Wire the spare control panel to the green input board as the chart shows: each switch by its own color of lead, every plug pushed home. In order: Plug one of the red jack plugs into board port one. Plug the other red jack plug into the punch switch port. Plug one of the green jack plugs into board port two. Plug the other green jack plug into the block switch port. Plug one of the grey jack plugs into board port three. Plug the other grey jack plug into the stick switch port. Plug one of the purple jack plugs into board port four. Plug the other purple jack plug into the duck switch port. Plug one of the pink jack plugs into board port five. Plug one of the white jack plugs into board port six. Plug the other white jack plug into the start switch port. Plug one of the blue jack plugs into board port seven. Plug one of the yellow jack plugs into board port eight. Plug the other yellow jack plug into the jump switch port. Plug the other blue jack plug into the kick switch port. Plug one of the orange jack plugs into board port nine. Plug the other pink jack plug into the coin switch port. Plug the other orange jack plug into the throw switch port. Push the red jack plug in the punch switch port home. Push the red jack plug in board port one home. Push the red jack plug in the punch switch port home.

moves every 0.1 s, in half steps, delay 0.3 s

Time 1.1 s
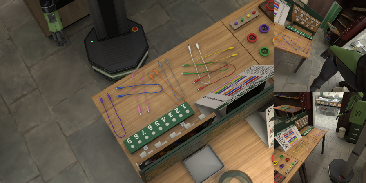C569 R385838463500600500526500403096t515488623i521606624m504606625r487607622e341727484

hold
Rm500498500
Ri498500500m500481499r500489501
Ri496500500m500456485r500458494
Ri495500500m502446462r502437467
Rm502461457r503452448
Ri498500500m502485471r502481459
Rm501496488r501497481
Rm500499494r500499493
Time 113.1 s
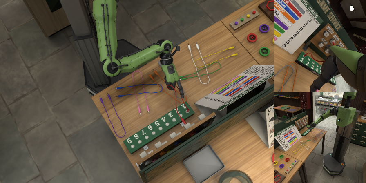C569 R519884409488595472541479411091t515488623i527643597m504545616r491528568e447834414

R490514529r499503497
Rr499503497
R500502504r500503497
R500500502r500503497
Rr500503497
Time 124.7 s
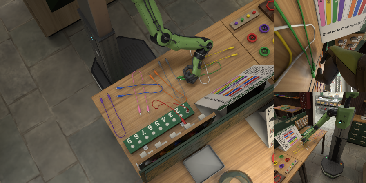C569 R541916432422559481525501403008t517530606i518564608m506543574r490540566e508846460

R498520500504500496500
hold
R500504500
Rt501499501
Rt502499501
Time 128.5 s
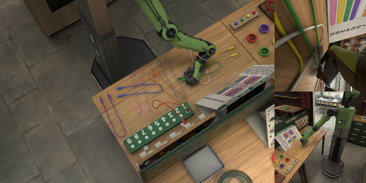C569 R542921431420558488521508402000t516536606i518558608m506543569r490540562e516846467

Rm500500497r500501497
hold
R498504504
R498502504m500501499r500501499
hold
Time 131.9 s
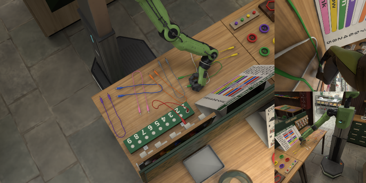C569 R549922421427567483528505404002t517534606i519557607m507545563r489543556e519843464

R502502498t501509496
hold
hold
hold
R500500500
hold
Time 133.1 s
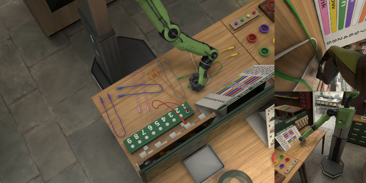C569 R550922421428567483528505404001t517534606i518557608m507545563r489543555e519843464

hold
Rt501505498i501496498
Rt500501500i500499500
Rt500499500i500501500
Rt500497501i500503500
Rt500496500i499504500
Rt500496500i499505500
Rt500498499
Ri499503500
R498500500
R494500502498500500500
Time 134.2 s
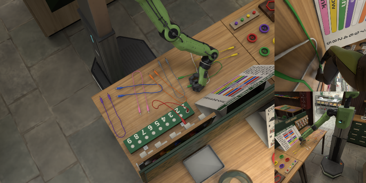C569 R550922421428567483528505404008t517530607i518561607m507545563r489543555e519843464

R488500501498500502500
R482500497496498502500
R484502497
R492506499i500499500
hold
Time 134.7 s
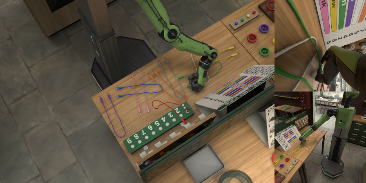C569 R549922421427566482528505404010t517529606i518564607m507545563r489543555e518843463

R498506500i500499501
hold
R498506500502500502500i500500502
R498506502i500500502
hold
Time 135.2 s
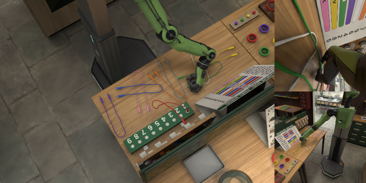C569 R547922420427566481528503404009t517529606i518563607m507545563r489543555e516844462

Rt500505500i500496501m500498512r501497511
hold
hold
Rt501502500i501495500
Rt500502500
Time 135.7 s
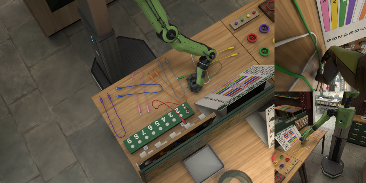C569 R547922420427566481528504404007t517530606i518562607m507544566r490542558e516843463

Rt500502500
Rt500500499i500498499r500500499
Rt502508495i502491495m500500498r500500497
Rt502515491i503484491m500500497
Rt503517490i504483490m500500497r500500497
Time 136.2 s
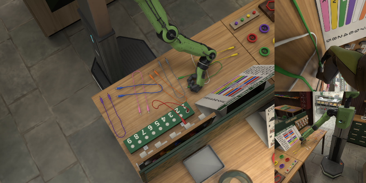C569 R547922420427566481528504404001t517535606i518559607m507543574r490540566e516843463

Rt502518490i503482490m500500497r500500497
Rt502518489m500500497r500500497
Rm500500497r500500497
R498504502500500500500i504481489m500500497r500500497
hold
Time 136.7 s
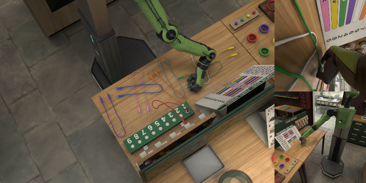C569 R547922420427566481528504404000t518536606i518559607m507543571r490540562e516843463

Rm500500497r500501498
R498498504500500502500
R498488504498500504500
R498470500494498504500i504483489m500501498r499501499
R500448498490498507500t502513492i503487492m500501498r499501498
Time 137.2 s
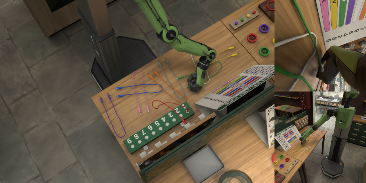C569 R547922420427566481528503404000t517536606i518558607m507543566r490541558e516843462

R498448500490498507500t501509494i502491494m500501498
R498470500t501511493i502489493m500501499r500501499
hold
Rt501508495i502492495r500501500
hold
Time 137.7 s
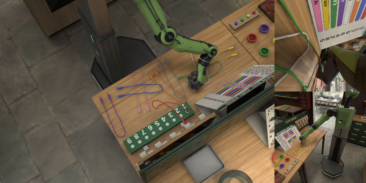C569 R546912420424561476530499404001t518535606i518558608m507544563r489542555e513842457

R502500498502490498500t501507496i502493496
R507498492506466496500t501506497i501495497
R507496488508448493500t500505498
R503496492510440495500
R502494498512440497500t500506497
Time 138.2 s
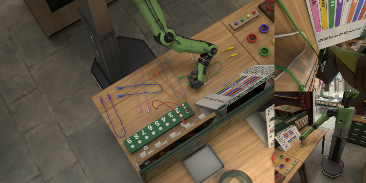C569 R547912420425561474532499405001t518535606i519558607m507545562r489543555e512842457

R504492500512440499500i501494497
R506492502512440501500t501507496i501493496
R506494500514440503500t501508496
R508496497514440505500t501509495i501492495
R512498493514440507500
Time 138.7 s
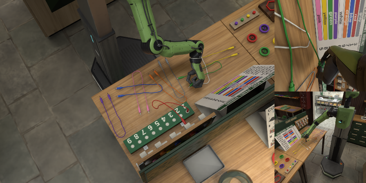C569 R549910417452567444579505439001t518535606i519558607m507545562r489543555e495831437

R513502491517442511500i501491496
R513504491517442513500
R513506491517444517500
R513506489517446519500
R513506487517448519500
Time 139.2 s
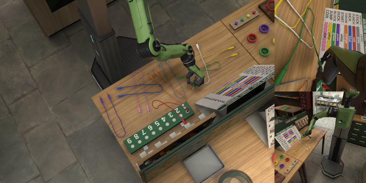C569 R553909415479573435598515486001t518535606i519558607m507545562r489543555e494815427

R511502487517450519500
R505500490517450519500
R501498490517452519500
R497496490519454515500
R491492491521456513500
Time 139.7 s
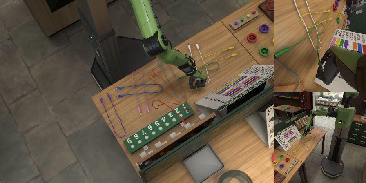C569 R557911412498581441588529537001t518535606i518557608m507545562r489543555e502800423

R484488493525458510500
R478484495529464508500
R468482498530468506500
R462478500534474504500
R454472505538482504500
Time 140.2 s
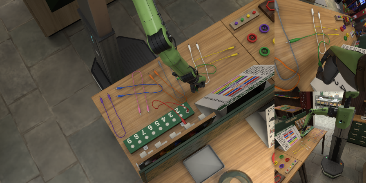C569 R556910410509592461557527578001t518535606i518557608m507545562r489543555e505796423

R448468509542488503500
R443462512546496505500
R439454514551504511500
R433446514553510517500
R431440514554512523500
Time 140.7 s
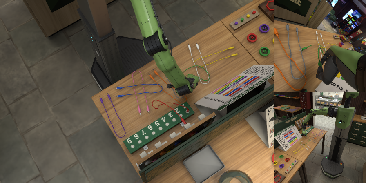C569 R544903413511599496541499591001t518535606i518557608m507545562r489543555e498801422

R431434512554514529500
R431428510552514533500
R442440508542510527500
R470468506523506515500
R492490507508502505500
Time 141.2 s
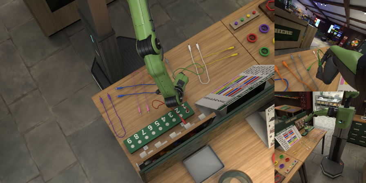C569 R526887417496591542553466578001t518535606i518557608m507545562r489543555e492807422

Rt501507497i502492495
Rt500504499i501495497
Rt500503499i501496497
Rm500500501r500500501
hold
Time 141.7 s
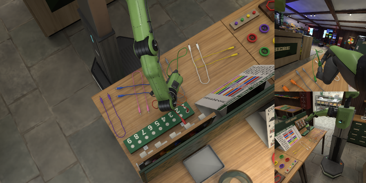C569 R520881419490583555559460570001t518535606i519557608m507545562r489543555e490808423

hold
hold
hold
B501500497
B503500487
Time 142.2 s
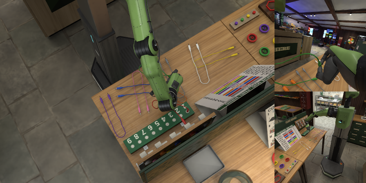C569 R520881419490583555559460570001t518535606i519557607m507545563r489543556e490808423

B506500471
R498500500 B509500455
R496500498 B512499442
B514499433
B515499430
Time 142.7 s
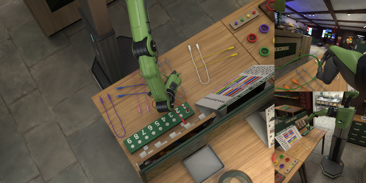C569 R516881415493583556563461567001t518535606i519557607m507545563r489543556e484808420

B515499431
B514499434
B512499442
B510499453
B507500467
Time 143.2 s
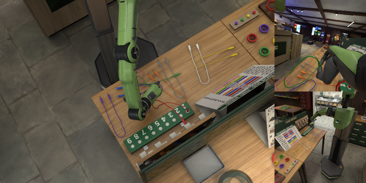C569 R494881404505583556576461551001t518535606i519557607m507545563r489543556e467808417

R502500502 B503500484
R504500502
hold
hold
hold
